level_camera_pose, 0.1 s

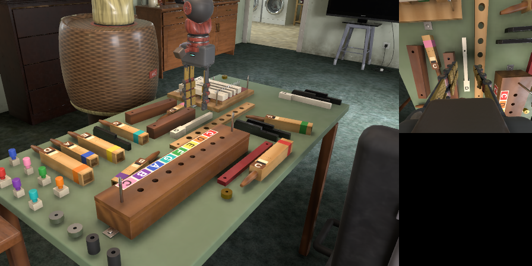R 3 386 1001, 1 100 0, 80 -1 -60, 43. Base. Camera 468, 1 44 90, 100 -3 0
R501596500501600500580499440043 B500500500

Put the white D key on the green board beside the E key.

R501598500500600499580499441043
